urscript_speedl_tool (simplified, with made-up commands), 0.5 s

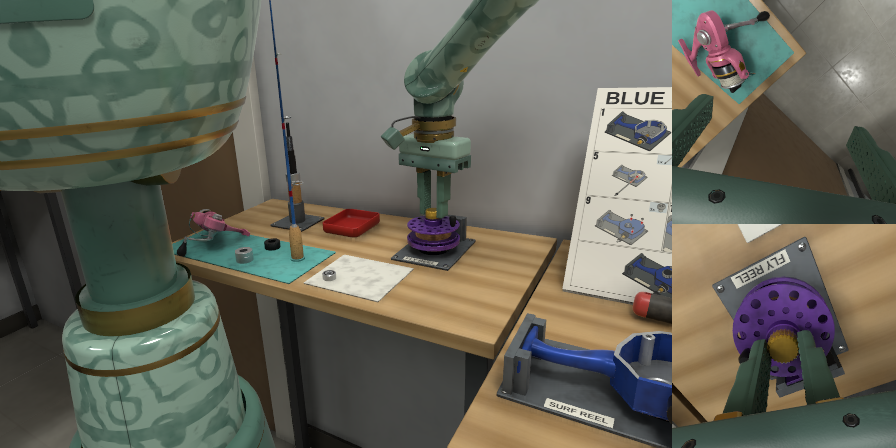R 147 275 796, -1 100 0, -70 0 72, 24. L -360 151 910, 0 100 0, -100 0 -1, 110. Base. Camera 355, -2 34 94, 100 7 0

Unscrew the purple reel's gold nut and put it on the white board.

right: speedl(in_tool([0.000, 0.001, 0.000, 0.00, 0.00, -2.09]), a=5)
right: rq_move(255)
left: speedl(in_tool([0.000, 0.000, 0.000, 0.00, 0.00, 0.00]), a=5)
left: rq_move(0)
set_base([0.000, 0.000, 0.000])
